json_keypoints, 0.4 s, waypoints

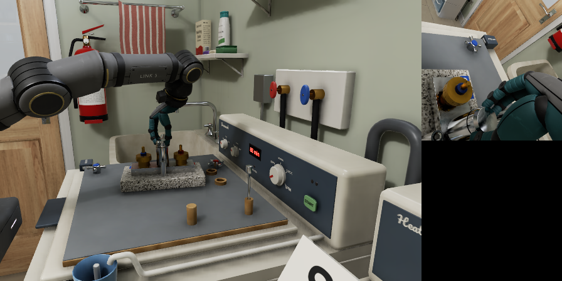R 537 164 134, 3 -6 -100, -47 88 -7, 28, tips 13 19 105, 20 60 105, 5 59 105. Base. Camera 414 -615 335, 31 92 -25, 95 -32 0
{"arm": {"points": [533.5, 172.2, 253.2, 548.8, 143.1, 135.3, 526.2, 185.8, 131.8], "thumb": [12.6, 18.6, 104.6], "index": [19.9, 59.7, 105.3], "middle": [5.5, 59.5, 105.4]}, "base": [0.0, 0.0, 0.000]}

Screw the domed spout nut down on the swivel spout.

{"arm": {"points": [535.8, 172.9, 253.7, 540.4, 148.9, 135.2, 534.3, 179.4, 132.9], "thumb": [14.2, 33.6, 100.9], "index": [19.1, 53.0, 103.5], "middle": [5.5, 51.9, 102.8]}}
